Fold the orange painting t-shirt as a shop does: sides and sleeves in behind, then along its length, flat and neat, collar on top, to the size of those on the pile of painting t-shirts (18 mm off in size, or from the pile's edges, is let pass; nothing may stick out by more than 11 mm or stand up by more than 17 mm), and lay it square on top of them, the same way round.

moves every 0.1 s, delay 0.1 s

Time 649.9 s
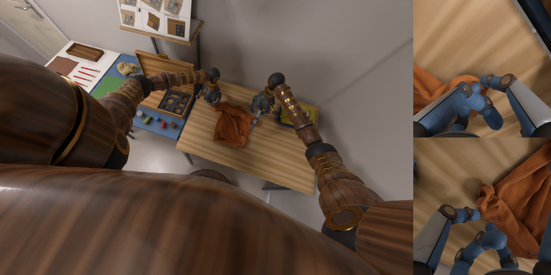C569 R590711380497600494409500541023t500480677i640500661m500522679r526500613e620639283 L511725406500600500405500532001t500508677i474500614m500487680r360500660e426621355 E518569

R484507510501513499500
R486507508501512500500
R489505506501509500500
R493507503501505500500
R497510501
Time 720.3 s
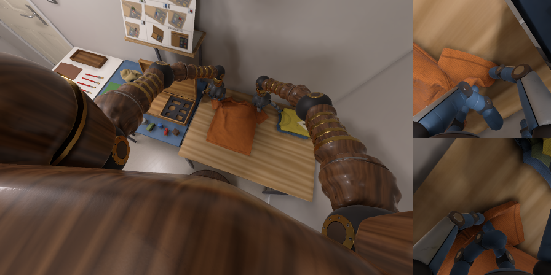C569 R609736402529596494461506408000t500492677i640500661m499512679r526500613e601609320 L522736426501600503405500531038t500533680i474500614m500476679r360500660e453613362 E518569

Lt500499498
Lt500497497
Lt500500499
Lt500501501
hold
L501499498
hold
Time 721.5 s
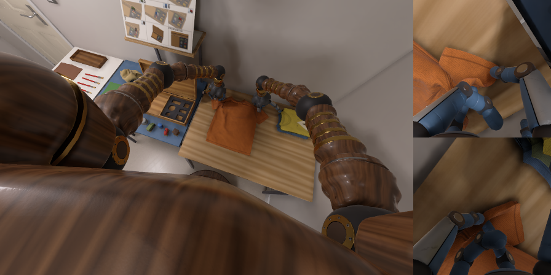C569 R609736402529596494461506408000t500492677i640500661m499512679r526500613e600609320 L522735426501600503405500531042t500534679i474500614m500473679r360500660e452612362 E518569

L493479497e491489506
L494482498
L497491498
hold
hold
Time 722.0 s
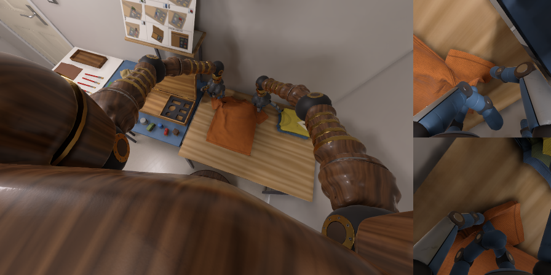C569 R609736402529596494461506408000t500492677i640500661m499512679r526500613e601609320 L519727425501600504405500531042t500534679i474500614m500473679r360500660e445607365 E518569

hold
L498494498
L496490498
L495487498
L495486498
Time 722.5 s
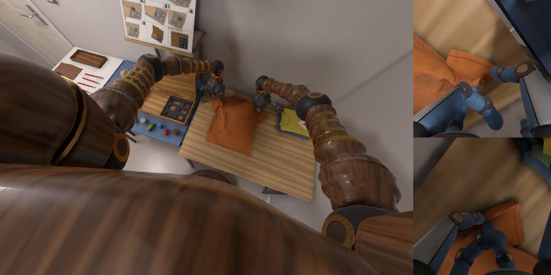C569 R609736402529596494461506408000t500492677i640500661m499512679r526500613e600609320 L518725425501600504405500531042t500534679i474500614m500473679r360500660e443607365 E518569

L495484498
L495484498
L495487499
L497490498
L499494498
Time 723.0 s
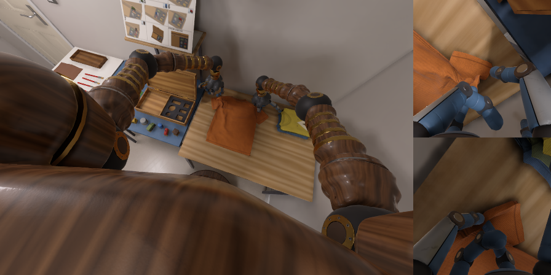C569 R609736402529596494461506408000t500492677i640500661m499512679r526500613e600609320 L516718425501600504405500531042t500534679i474500614m500473679r360500660e437603366 E518569

L500497499
hold
hold
Lt500493500
hold
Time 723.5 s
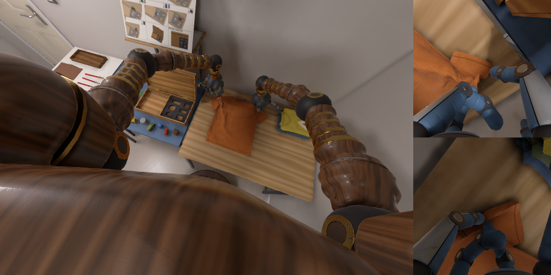C569 R609736402529596494461506408000t500492677i640500661m499512679r526500613e600609320 L515717425501600503405500531042t500534679i474500614m500473679r360500660e436602366 E518569

hold
hold
hold
hold
Lt500499499
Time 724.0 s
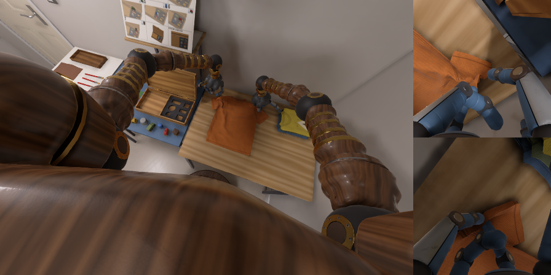C569 R609736402529596494461506408000t500492677i640500661m499512679r526500613e600609320 L515717425501600503405500531035t500527679i474500614m500473679r360500660e437602366 E518569

Lt500497498
Lt500497498
hold
Lt500499499
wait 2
L503499497500497501500
L505499496501493503500e515498502
L507499495502491503500
L508498495502490503500
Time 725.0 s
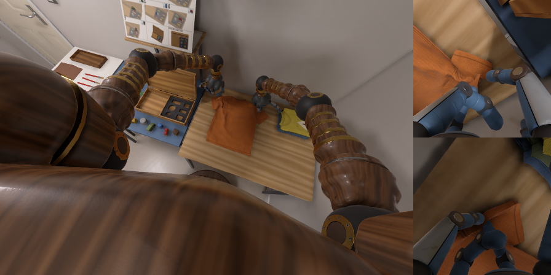C569 R609736402529596494461506408000t500492677i640500661m499512679r526500613e601609320 L516717424499600504403498526031t500524676i474500614m500473679r360500660e439602367 E518569

L507499494502489503500
L507499495502489503500
L508499495502488503500
L508499495503487504500
L508499494503487504500
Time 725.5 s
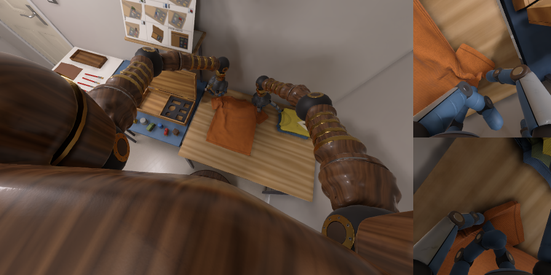C569 R609736402529596494461506408000t500492677i640500661m499512679r526500613e601609320 L520716422493599507400492505031t500524676i474500614m500473679r360500660e444602367 E518569

L509500494503486503500e521501499
L508500495504485503500e521500499
L508499495504485503500
L507500495504485502500
L507500494504485502500
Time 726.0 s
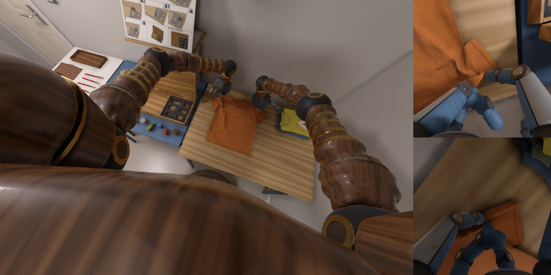C569 R609736402529596494461506408000t500492677i640500661m499512679r526500613e600609320 L524717420484598510404487477031t500524676i474500614m500473679r360500660e453602367 E518569

L505500495504484502500
L505501495504483501500
L504502495504483500500e515504497
L503502496504484500500
L502501497504484500500
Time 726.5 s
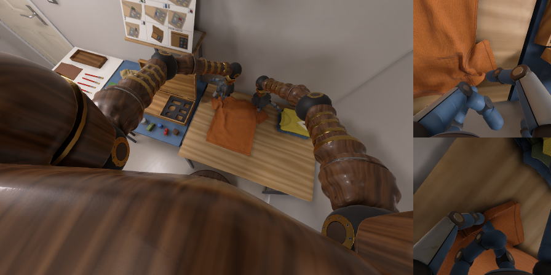C569 R609736402529596494461506408000t500492677i640500661m499512679r526500613e600609320 L527718418478597511416487447031t500524676i474500614m500473679r360500660e458604366 E518569

L500502496504483499500
L499503497504483498500
L497504498504483498500
L496504498504483497500
L496504498503484497500e500505497
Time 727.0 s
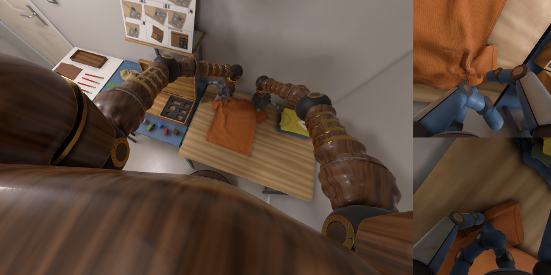C569 R609736402529596494461506408000t500492677i640500661m499512679r526500613e600609320 L527720417477597511438494422031t500524676i474500614m500473679r360500660e460607365 E518569

L495504499502484497500e501505497
L494505499502484496500e499507497
L493506499502485496500
L493506499502485496500
L493506500501485496500
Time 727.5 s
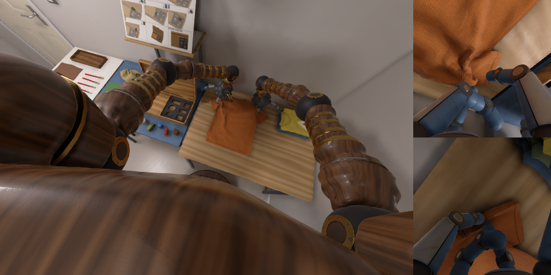C569 R609736402529596494461506408000t500492677i640500661m499512679r526500613e600609320 L525723417480598508465501406031t500524676i474500614m500473679r360500660e456610363 E518569

L492506500501486496500
L492507500501487496500
L492506500501487495500
L492506500500488496500
L492507500500489496500e497505498
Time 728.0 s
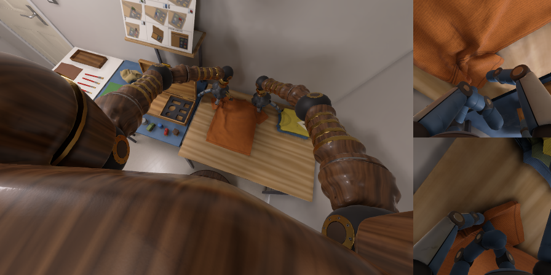C569 R609736402529596494461506408000t500492677i640500661m499512679r526500613e600609320 L521727417486599505492504400031t500524676i474500614m500473679r360500660e450615361 E518569

L494507500500489496500
L493505500500490497500
L493505499500491497500
L494505500500492497500
L497503499500495499500
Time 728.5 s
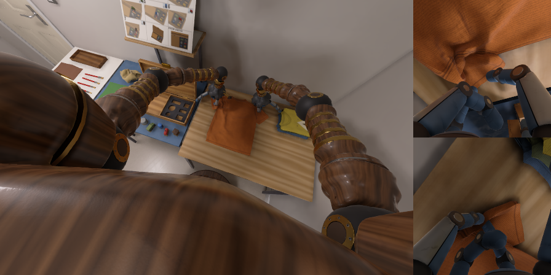C569 R609736402529596494461506408000t500492677i640500661m499512679r526500613e600609320 L517731418492600503512504401031t500524676i474500614m500473679r360500660e445618359 E518569

L499500499500498500500
hold
hold
L499500498
L498507498
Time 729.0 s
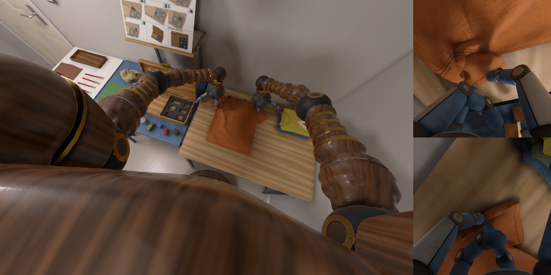C569 R609736402529596494461506408000t500492677i640500661m499512679r526500613e600609320 L517732418493600502517503402031t500524676i474500614m500473679r360500660e445619359 E518569

L497513498
L498510498
L500504498
L501501498
L500501498
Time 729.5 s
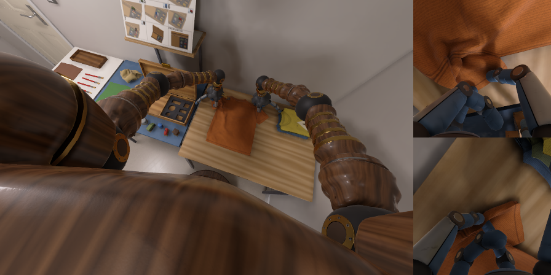C569 R609736402529596494461506408000t500492677i640500661m499512679r526500613e600609320 L516737418493600502517503401031t500524676i474500614m500473679r360500660e446621357 E518569

L500501499
L500501499
L499501498
L499502498
hold
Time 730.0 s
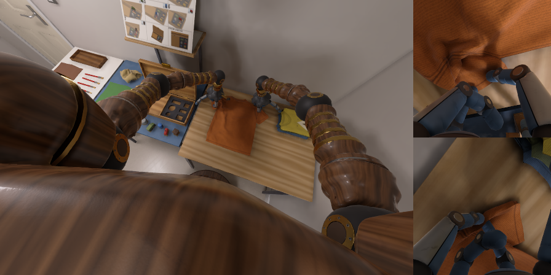C569 R609736402529596494461506408000t500492677i640500661m499512679r526500613e600609320 L516738418493600502517503401031t500524676i474500614m500474679r360500660e447622357 E518569

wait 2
Lt500495503m500505500
hold
Lt500495503m500505500
L499501499t500493501m500505500
Lt500491499m500505500
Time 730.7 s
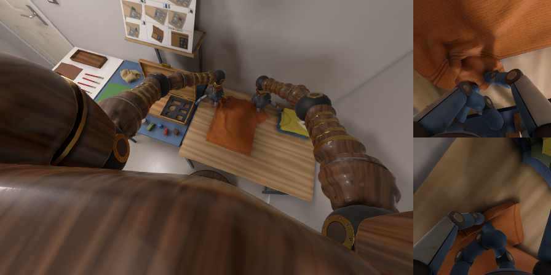C569 R609736402529596494461506408000t500492677i640500661m499512679r526500613e600609320 L516738418493600502517503401018t500516678i474500614m500479679r360500660e447622358 E518569

Lt500488496m500505500
Lm500505500
Lm500505499
Lm500505499
Lm500506499
hold
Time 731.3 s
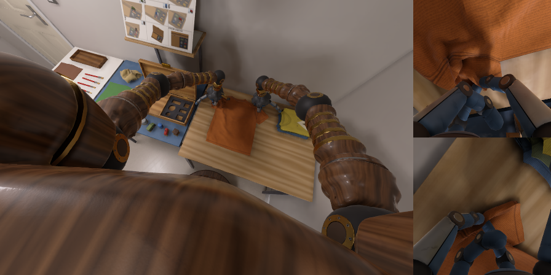C569 R609736402529596494461506408000t500492677i640500661m499512679r526500613e600609320 L516738418493600502517504401001t500506676i474500614m500485679r360500660e447622357 E518569

Lm500507498
Lm500508497
Lm500508497
L499499498500500503500
L499496498501500505500
L499494498502500506500
L499493498502500506500
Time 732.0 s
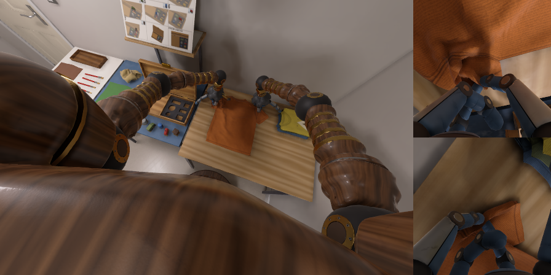C569 R609736402529596494461506408000t500492677i640500661m499512679r526500613e600609320 L516737418489599503517505402000t500508677i474500614m500487680r360500660e449621358 E518569

L499493498502500507500
L499493499502500506500
L496495499502500504500
L494497499501500502500
L492498500500500501500
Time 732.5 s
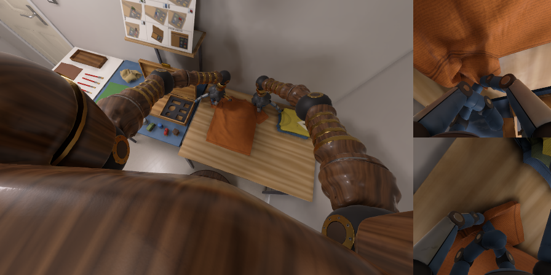C569 R609736402529596494461506408000t500492677i640500661m499512679r526500613e600609320 L514734418479598507516510402000t500508677i474500614m500487680r360500660e452619359 E518569

L491499500500500501500
L489499500500500502500
L489498500
L489498500501500501500
L489499500501500501500e499497502
